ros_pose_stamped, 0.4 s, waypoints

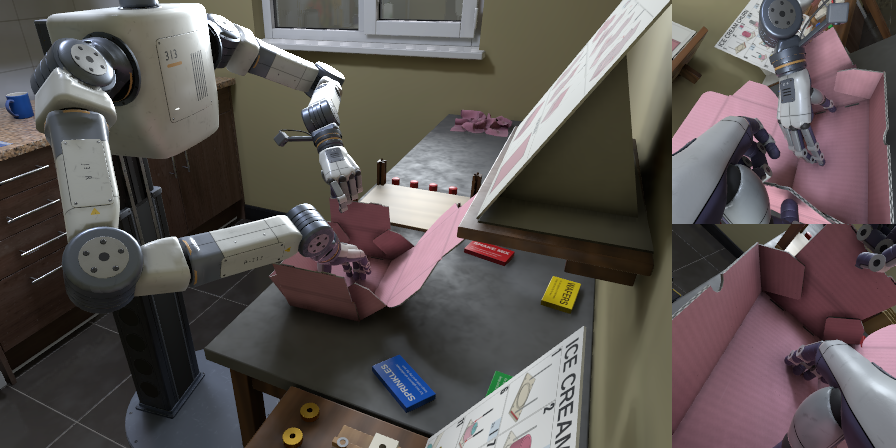R 465 -81 15, 9 1 -100, 17 98 3, 96, tips 16 -13 122, 22 107 123, 4 103 125, -12 103 122, -28 101 104. L 429 46 129, 19 -11 -98, -50 84 -19, 29, tips 14 -16 107, 16 -76 107, 6 -44 75, -10 -40 66, -22 -40 59. Base. Camera 713 -860 602, -27 84 -47, 95 30 -2
right_pose: {position: {x: 0.4645, y: -0.0815, z: 0.0147}, orientation: {x: 0.087, y: 0.995, z: 0.011, w: 0.043}}
right_gripper: {position: 0.0960}
right_thumb: {thumb_x: 0.0155, thumb_y: -0.0129, thumb_z: 0.1221}
right_index: {index_x: 0.0216, index_y: 0.1069, index_z: 0.1235}
right_middle: {middle_x: 0.0039, middle_y: 0.1026, middle_z: 0.1250}
right_ring: {ring_x: -0.0124, ring_y: 0.1030, ring_z: 0.1217}
right_little: {little_x: -0.0276, little_y: 0.1015, little_z: 0.1038}
left_pose: {position: {x: 0.4293, y: 0.0460, z: 0.1289}, orientation: {x: -0.270, y: 0.956, z: -0.077, w: 0.078}}
left_gripper: {position: 0.0292}
left_thumb: {thumb_x: 0.0141, thumb_y: -0.0162, thumb_z: 0.1070}
left_index: {index_x: 0.0162, index_y: -0.0765, index_z: 0.1074}
left_middle: {middle_x: 0.0060, middle_y: -0.0445, middle_z: 0.0751}
left_ring: {ring_x: -0.0097, ring_y: -0.0405, ring_z: 0.0662}
left_little: {little_x: -0.0215, little_y: -0.0396, little_z: 0.0594}
base: {forward: 0.0000, left: 0.0000, turn_left: 0.000}

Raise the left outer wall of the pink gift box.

right_pose: {position: {x: 0.4598, y: -0.0845, z: -0.0052}, orientation: {x: 0.082, y: 0.996, z: 0.000, w: 0.031}}
right_gripper: {position: 0.0858}
right_thumb: {thumb_x: 0.0165, thumb_y: -0.0048, thumb_z: 0.1231}
right_index: {index_x: 0.0216, index_y: 0.1033, index_z: 0.1250}
right_middle: {middle_x: 0.0063, middle_y: 0.0974, middle_z: 0.1272}
right_ring: {ring_x: -0.0125, ring_y: 0.1030, ring_z: 0.1216}
right_little: {little_x: -0.0275, little_y: 0.1015, little_z: 0.1042}
left_pose: {position: {x: 0.4276, y: 0.0322, z: 0.1241}, orientation: {x: -0.223, y: 0.970, z: -0.070, w: 0.068}}
left_gripper: {position: 0.0268}
left_thumb: {thumb_x: 0.0171, thumb_y: -0.0176, thumb_z: 0.1058}
left_index: {index_x: 0.0159, index_y: -0.0768, index_z: 0.1075}
left_middle: {middle_x: 0.0061, middle_y: -0.0439, middle_z: 0.0746}
left_ring: {ring_x: -0.0097, ring_y: -0.0397, ring_z: 0.0655}
left_little: {little_x: -0.0212, little_y: -0.0396, little_z: 0.0589}
